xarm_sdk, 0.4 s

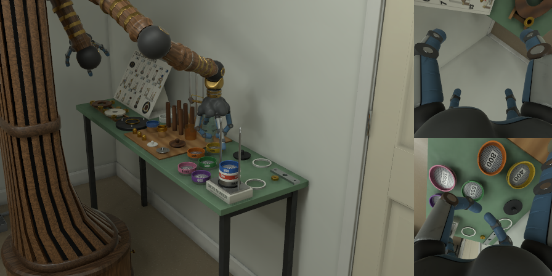R 498 -488 121, 0 0 -100, 94 -34 0, 15, tips 0 -17 162, 144 0 159, 0 17 163, -145 0 158. L 396 581 246, 39 42 -82, -23 -82 -53, 195, tips 0 110 179, 110 0 179, 0 -110 179, -110 0 179. Base. Camera -671 -2182 951, 52 77 -37, 83 -56 0
right.set_servo_cartesian([497.7, -488.0, 120.6, 180.0, 0.1, 70.4])
right.set_gripper_position(64)
right.move_thumb(0.0, -17.1, 162.4)
right.move_index(144.4, 0.0, 159.1)
right.move_middle(0.1, 17.3, 162.7)
right.move_ring(-145.3, 0.0, 157.9)
left.set_servo_cartesian([396.0, 580.8, 246.0, -147.2, -12.7, -23.7])
left.set_gripper_position(850)
left.move_thumb(0.0, 109.7, 178.8)
left.move_index(109.8, 0.0, 178.8)
left.move_middle(0.0, -109.8, 178.8)
left.move_ring(-109.8, 0.0, 178.8)
base.move(0.0, 0.0, 0.0)

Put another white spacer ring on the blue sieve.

right.set_servo_cartesian([534.6, -514.1, 109.7, 179.9, 0.1, 70.4])
right.set_gripper_position(71)
right.move_thumb(0.0, -18.1, 162.5)
right.move_index(147.1, 0.0, 156.5)
right.move_middle(0.1, 17.8, 162.4)
right.move_ring(-144.9, 0.0, 158.2)
left.set_servo_cartesian([395.7, 581.0, 246.1, -147.2, -12.7, -23.7])
base.move(-0.6, 0.1, 0.0)
